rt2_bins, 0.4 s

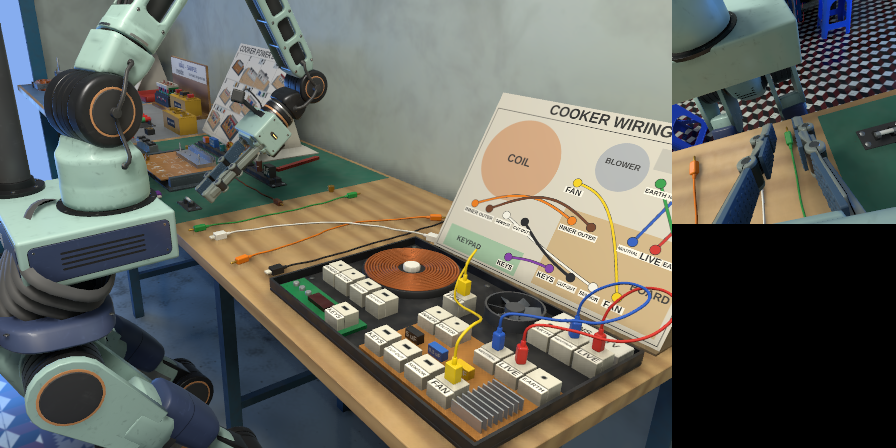R 246 100 882, -77 4 -64, 5 100 0, 25. Base. Camera -195 -942 1257, 53 76 -38, 82 -58 0

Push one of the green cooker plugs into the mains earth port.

0 127 129 123 128 128 129 209 128 128 128
